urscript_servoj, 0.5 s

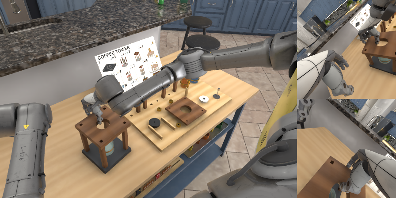R joints 64 14 -74 77 27 -79 87, 716 68 190, -1 0 -100, 99 -11 -1, 30, tips 13 17 134, 17 79 135, 7 49 68, -11 47 60. L joints 47 55 -44 94 70 -58 0, 726 287 262, 0 0 -100, -77 64 0, 60, tips 12 -13 134, 26 -89 135, 7 -89 135, -11 -44 71. Torso joints 861. Base. Camera 186 463 836, 42 -64 -65, -83 -56 2
servoj([1.1099, 0.2460, -1.2880, 1.3508, 0.4798, -1.3756, 1.5145]) # right
rq_move(180) # right
set_thumb([0.013, 0.017, 0.134]) # right
set_index([0.017, 0.079, 0.135]) # right
set_middle([0.007, 0.049, 0.068]) # right
set_ring([-0.011, 0.047, 0.060]) # right
servoj([0.8223, 0.9614, -0.7626, 1.6322, 1.2284, -1.0146, 0.0058]) # left
rq_move(108) # left
set_thumb([0.012, -0.013, 0.134]) # left
set_index([0.026, -0.089, 0.135]) # left
set_middle([0.007, -0.089, 0.135]) # left
set_ring([-0.011, -0.044, 0.071]) # left
set_torso([0.861])
set_base([0.000, 0.000, 0.0000])

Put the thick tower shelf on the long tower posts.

servoj([1.0999, 0.2320, -1.2856, 1.3174, 0.4874, -1.3569, 1.5107]) # right
rq_move(218) # right
set_thumb([0.018, 0.050, 0.126]) # right
set_index([0.021, 0.049, 0.126]) # right
set_middle([0.007, 0.048, 0.068]) # right
set_ring([-0.011, 0.046, 0.060]) # right
servoj([0.8220, 0.9617, -0.7626, 1.6332, 1.2280, -1.0146, 0.0065]) # left
rq_move(107) # left
set_thumb([0.013, -0.012, 0.134]) # left
set_index([0.025, -0.089, 0.135]) # left
set_base([0.000, 0.000, -0.0003])
